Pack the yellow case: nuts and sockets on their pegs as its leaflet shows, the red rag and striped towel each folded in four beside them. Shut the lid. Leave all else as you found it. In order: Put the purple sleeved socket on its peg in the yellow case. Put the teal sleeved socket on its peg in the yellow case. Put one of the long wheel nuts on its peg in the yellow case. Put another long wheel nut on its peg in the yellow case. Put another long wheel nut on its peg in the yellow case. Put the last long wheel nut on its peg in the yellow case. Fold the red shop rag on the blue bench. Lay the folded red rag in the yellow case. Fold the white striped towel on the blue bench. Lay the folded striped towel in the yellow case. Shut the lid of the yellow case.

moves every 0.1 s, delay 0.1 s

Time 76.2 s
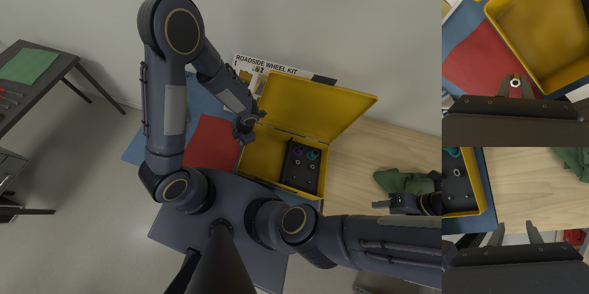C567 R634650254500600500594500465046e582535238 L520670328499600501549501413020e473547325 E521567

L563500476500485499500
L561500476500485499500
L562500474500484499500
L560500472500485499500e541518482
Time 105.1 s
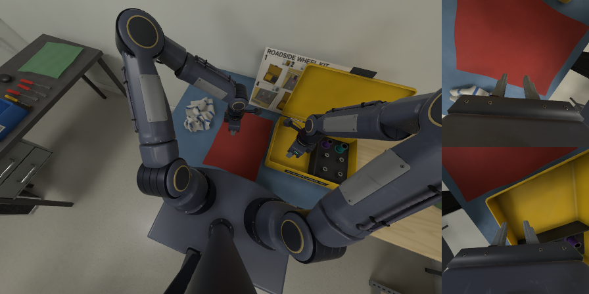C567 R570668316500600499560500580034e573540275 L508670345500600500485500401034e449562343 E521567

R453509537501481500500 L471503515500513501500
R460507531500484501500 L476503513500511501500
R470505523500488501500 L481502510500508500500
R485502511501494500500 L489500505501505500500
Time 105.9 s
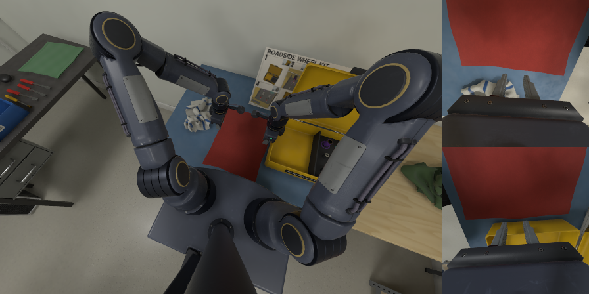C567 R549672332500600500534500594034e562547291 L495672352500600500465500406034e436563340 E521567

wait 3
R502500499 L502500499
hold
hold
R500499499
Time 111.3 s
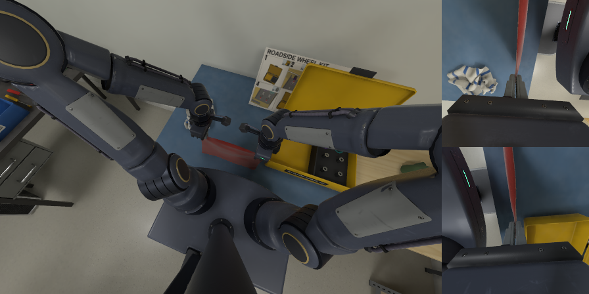C567 R533650305500600501536499593003e560532263 L478650326500600501464500407002e425540305 E521567

hold
hold
hold
hold
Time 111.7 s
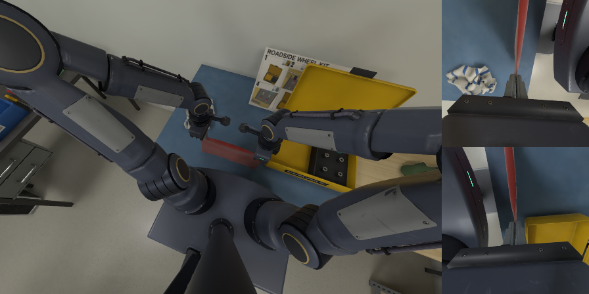C567 R532650304500600500536500593003e560532261 L478650325500600500464500407002e425539302 E521567

hold
hold
R505509514496500501500 L505508514497501501500
R511518531493500503500e496515542 L511518530493501503500
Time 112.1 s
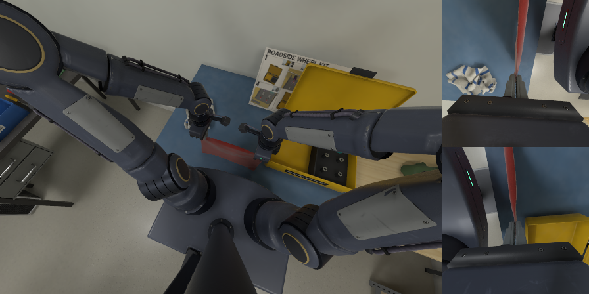C567 R532650305500600500536500593003e560532262 L479650326500600500464500407002e425539303 E521567

R516527544490500504500 L516528543490500504500
R519530548490500504500 L518531547490500504500
R519532547490500504500 L518532547491500504500e517550560
R517531543491500503500 L517531543491500504500e519549550
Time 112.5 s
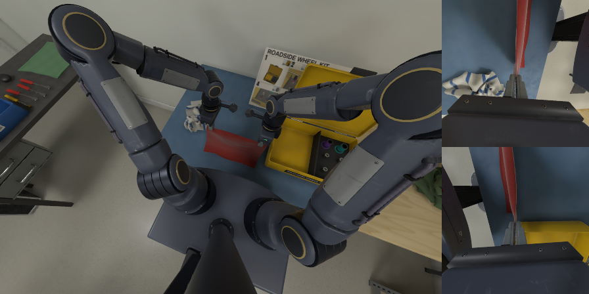C567 R540664326493598483536518592003e562546289 L486664347494598483464482408002e430560336 E521567

R514529534493500503500 L514528534493500503500e519542537
R510526525494500503500 L511526526495500502500
R508525519495500502500 L508525520496500502500
R508527518496500501500 L508526519496500502500
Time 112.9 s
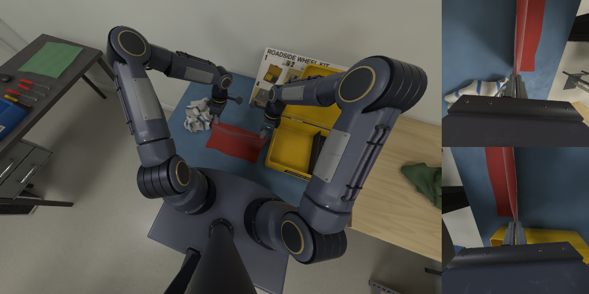C567 R545675337490596473534529589003e564558301 L491675358490596474465472411002e436573347 E521567

R508528518496500501500 L507527518495500502500
R507528518495500502500 L508528518495500502500
R507527518495501502500 L507527518496500502500
R507527517496501502500 L507526517496500502500
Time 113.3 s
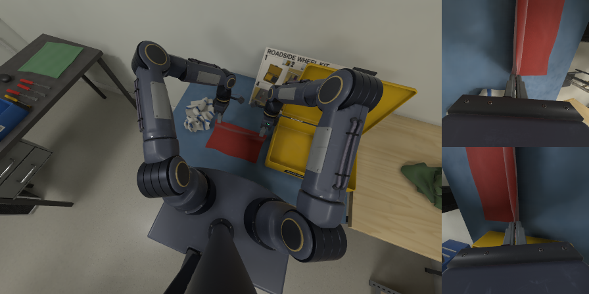C567 R548687346487593466534536587003e565573311 L494687366487593466466464413002e443587354 E521567

R507525516496500502500 L507525516496500502500
R506522514496500502500 L506522514496500501500
R503513508 L504513508
R501504502
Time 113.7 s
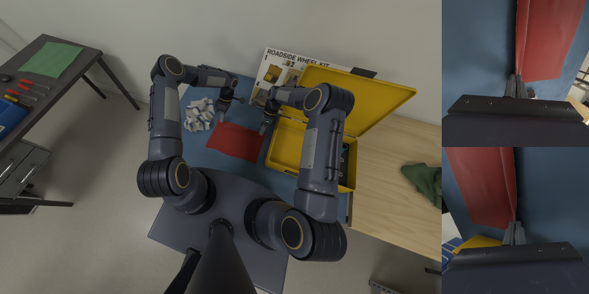C567 R551698352484590460533543584003e566591318 L497698373485590460467457416002e452601358 E521567

hold
hold
hold
R501498500502500499519 L500498501501500500520
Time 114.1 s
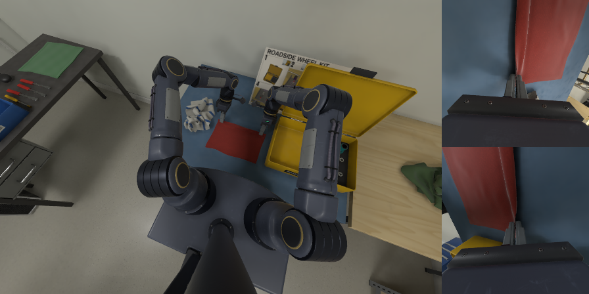C567 R551698353484591461533542584003e567591318 L497698374485591461467458415002e452601359 E521567

R501497501503499498500 L501496502503500500500
R501497502505499498500 L501496502505500499500
R501498502507500498500 L501498503507500498500
R503499506512500496500 L502500506512500495500e488489497
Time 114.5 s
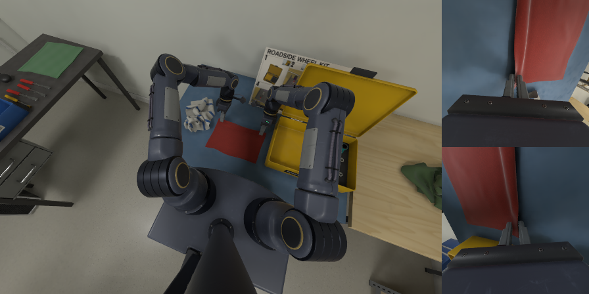C567 R551697354487593466533537587020e566588318 L497697375486593466466463413012e452599358 E521567

R504500510517500493500 L504501510517500493500e486486496
R506500515521500492500 L506500516520500492500e489483495
R507495519521500493500 L508495519520500493500e493483495
R506475512514500495500 L506474512514500495500
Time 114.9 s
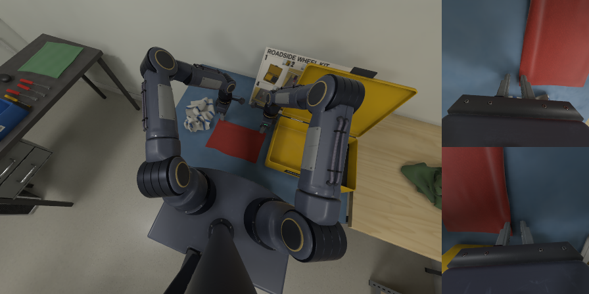C567 R554697359496600491536510593022e563579315 L499697381496599490464489407022e447593357 E521567

R502454502506500497500 L502453501507499497500
R496445495503497499500 L498446488503497499500
R493452490500492500500 L495454477500492500500
R492469491499482500500 L493469467500483500500
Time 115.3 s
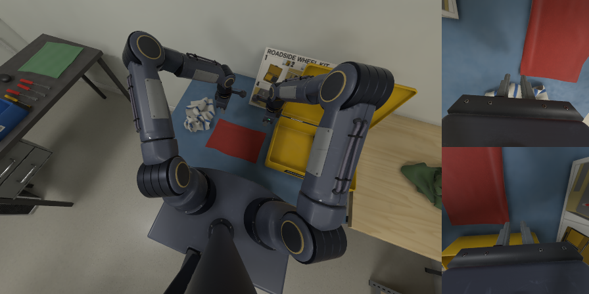C567 R553679360500600501533499594022e561565307 L500679380500600501467500406022e442579351 E521567

R492487492500474500500e502492493 L491485458500474500500
R491495492500470500500e503497497 L491493452499470500500
R489497492500469500500 L491496450499469500500
R488498492500469500500 L494498449499468500500e504479485
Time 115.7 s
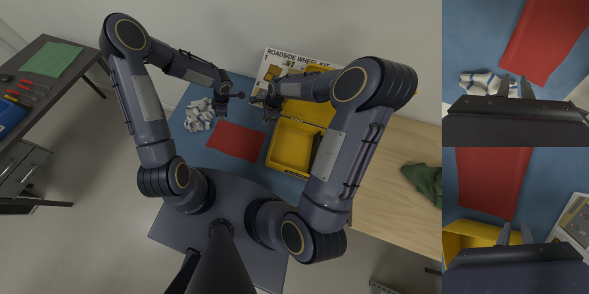C567 R549673357500600500494500600022e562559302 L496673362500600500505500400022e440564342 E521567

R487499494500469500500 L499499452500469500500e508483488
R482500498500469500500 L505500459500469500500e515487492
R476502501500470500500 L511502467499469500500e522491495
R471503504500469500500 L518503472499468500500e527494498
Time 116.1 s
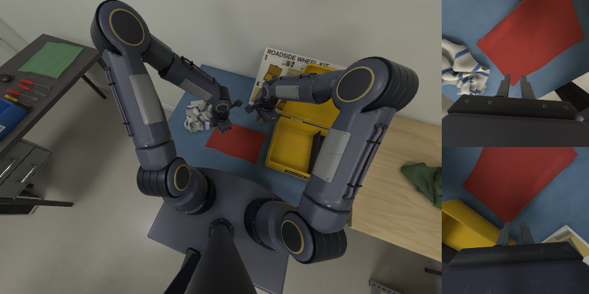C567 R541673356500600500445500584022e563560304 L497673342500600500554500416022e446555336 E521567

R469504505500469500500 L522504475500468500500e530497500
R470503507500470500500 L523504476500469500500e532498500
R471504507500471500500 L523504477500471500500
R476503506500476500500 L520503481500476500500
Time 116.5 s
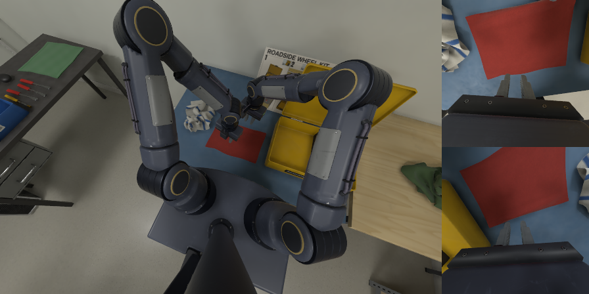C567 R529674359500600500417500555022e560564307 L505675332500600500583501444022e456554335 E521567

R483502503501483500500 L515502486500482500500
R491501502501491500500 L508500492500490499500
R497500500500497500500
hold
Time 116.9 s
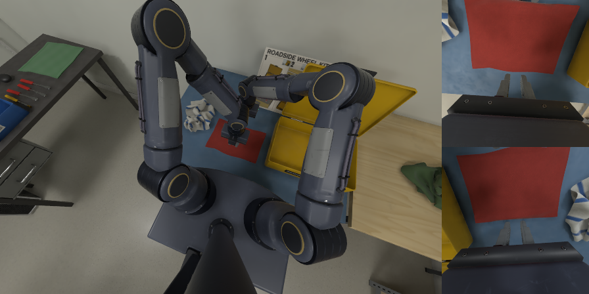C567 R523676361501600500407500536022e558568310 L510675328500600500593500464022e466553334 E521567

R500499499 L500500499500500500500
hold
hold
R500517499500501500534 L499518499500501500534
R501535499500502501500 L497535499500502500500
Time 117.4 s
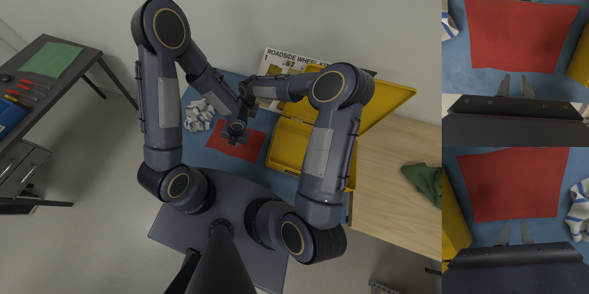C567 R523676361500600500407500536022e558568310 L510676328500600500593500464022e466553334 E521567

R501540499500502501500 L497539500499503500500
R500532499501502500500 L499532499500502500500e523522512
R500527499 L499527498
R500525499 L499524498
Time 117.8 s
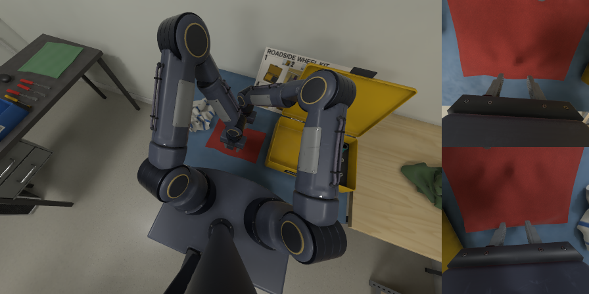C567 R523692361500600500408500539055e555579316 L509692328500600500592500461056e479564340 E521567

R500519499 L500519499
R500512499 L500512500
R500505499 L500505500
L500501499
